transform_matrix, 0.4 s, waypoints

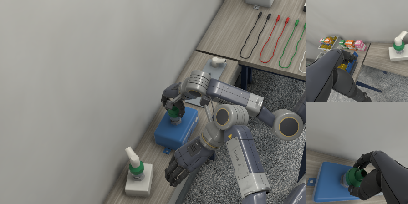R 629 -36 131, 0 1 -100, 87 -49 0, 42, tips 14 19 124, 24 76 125, 6 76 125, -9 41 58, -21 40 53. L 481 270 275, 7 -4 -100, -77 -63 -3, 96, tips 15 12 123, 21 -106 124, 4 -106 125, -13 -107 122, -28 -104 102. Base. Camera 185 1020 1497, 29 -59 -75, -94 -33 -11
right matrix: 0.492 0.870 -0.002 0.629 0.870 -0.492 0.007 -0.036 0.006 -0.005 -1.000 0.131; gripper: 0.042; thumb: 0.014 0.019 0.124; index: 0.024 0.076 0.125; middle: 0.006 0.076 0.125; ring: -0.009 0.041 0.058; little: -0.021 0.040 0.053
left matrix: 0.631 -0.772 0.069 0.481 -0.772 -0.635 -0.043 0.270 0.077 -0.026 -0.997 0.275; gripper: 0.096; thumb: 0.015 0.012 0.123; index: 0.021 -0.106 0.124; middle: 0.004 -0.106 0.125; ring: -0.013 -0.107 0.122; little: -0.028 -0.104 0.102
base: 0.000 0.000 0.000

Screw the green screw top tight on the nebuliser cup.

right matrix: 0.853 0.522 0.000 0.630 0.522 -0.853 0.000 -0.036 0.000 0.000 -1.000 0.132; gripper: 0.027; thumb: 0.017 0.034 0.122; index: 0.023 0.067 0.124; middle: 0.006 0.068 0.123; ring: -0.010 0.043 0.056; little: -0.021 0.041 0.051
left matrix: 0.631 -0.772 0.070 0.481 -0.772 -0.635 -0.043 0.270 0.077 -0.027 -0.997 0.275
